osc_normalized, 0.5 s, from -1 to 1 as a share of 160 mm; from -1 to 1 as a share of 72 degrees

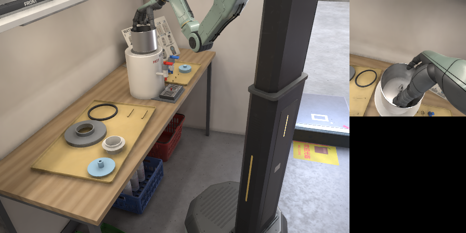R 694 8 1177, -10 36 -93, 97 24 -1, 70, tips 25 -9 148, 26 107 151, 8 52 90, -13 48 80. Base. Camera -609 1018 1683, 61 -57 -55, -70 -71 -4

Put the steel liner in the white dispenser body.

[0.029, 0.021, -0.015, -0.012, -0.022, 0.000, -0.69, 0.000, 0.000, 0.000, 0.000, 0.000, 0.000, 0.000, 0.000, 0.000, 0.000, 0.000, 0.000, 0.000, 0.000, 0.000]
